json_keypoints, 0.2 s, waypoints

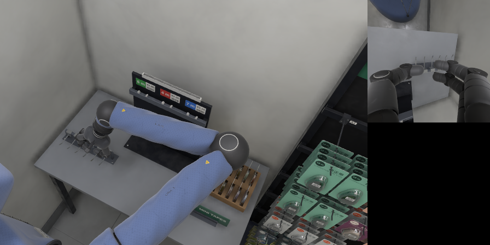R 563 100 226, -4 34 -94, 3 94 34, 19, tips 0 -22 159, 15 20 160, -15 20 160. Base. Camera 31 -493 1533, 53 20 -82, 45 -89 8
{"arm": {"points": [568.0, 59.0, 338.6, 562.3, 81.9, 219.3, 563.6, 118.8, 232.8], "thumb": [0.0, -22.0, 158.6], "index": [15.2, 19.9, 159.8], "middle": [-15.2, 19.9, 159.8]}, "base": [0.0, 0.0, 0.000]}

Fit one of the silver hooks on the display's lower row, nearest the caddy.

{"arm": {"points": [565.1, 66.3, 332.0, 564.1, 81.7, 211.4, 564.4, 119.2, 222.6], "thumb": [0.0, -21.9, 158.7], "index": [15.2, 20.1, 159.8], "middle": [-15.2, 20.1, 159.8]}}
